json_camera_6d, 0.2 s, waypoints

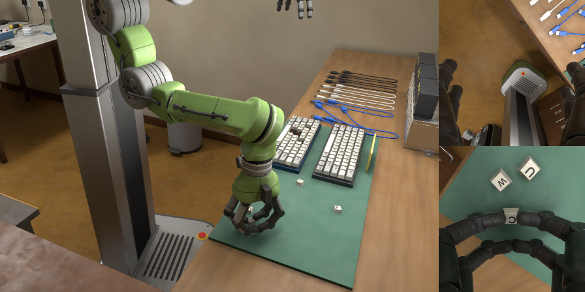R 76 176 775, 1 88 48, 93 -19 31, 10, tips 18 -13 131, 18 13 131, -18 6 130, -18 -7 129. L 275 -499 1320, 0 85 52, 39 48 -78, 126, tips 18 74 147, 18 -74 147, -18 -74 147, -18 74 147. Base. Camera 1378, 0 -85 -52
{"right": {"position": [0.076, 0.176, 0.775], "rotation": [-0.362, -0.446, 0.819, 0.932, -0.186, 0.311], "gripper": 0.010, "thumb": [0.018, -0.013, 0.131], "index": [0.018, 0.013, 0.131], "middle": [-0.018, 0.006, 0.130], "ring": [-0.018, -0.007, 0.129]}, "left": {"position": [0.275, -0.499, 1.320], "rotation": [0.921, -0.202, 0.333, 0.390, 0.482, -0.785], "gripper": 0.126, "thumb": [0.018, 0.074, 0.147], "index": [0.018, -0.074, 0.147], "middle": [-0.018, -0.074, 0.147], "ring": [-0.018, 0.074, 0.147]}, "base": [0.000, 0.000, 0.000]}

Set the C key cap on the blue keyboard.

{"right": {"position": [0.087, 0.156, 0.790], "rotation": [-0.418, -0.434, 0.798, 0.908, -0.215, 0.359], "gripper": 0.000, "thumb": [0.018, -0.010, 0.129], "index": [0.018, 0.008, 0.128], "middle": [-0.018, 0.004, 0.128], "ring": [-0.018, -0.004, 0.128]}, "left": {"position": [0.275, -0.499, 1.320], "rotation": [0.921, -0.202, 0.334, 0.390, 0.481, -0.785], "gripper": 0.126, "thumb": [0.018, 0.074, 0.147], "index": [0.018, -0.074, 0.147], "middle": [-0.018, -0.074, 0.147], "ring": [-0.018, 0.074, 0.147]}, "base": [0.000, 0.000, 0.000]}
